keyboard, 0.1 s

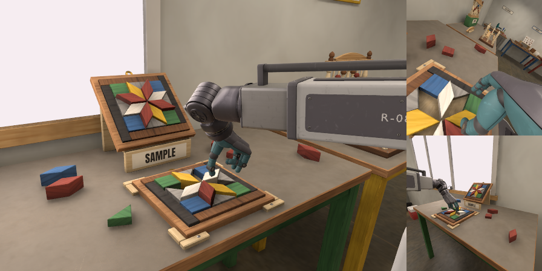R 73 355 728, -13 99 12, 84 5 54, 62, tips 15 9 122, 23 86 123, 7 87 123, -8 31 75, -18 32 69. Base. Camera 1281, 2 34 94, 100 -5 0

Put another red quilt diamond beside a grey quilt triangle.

> d17 w15 e1 ring 0 0 1
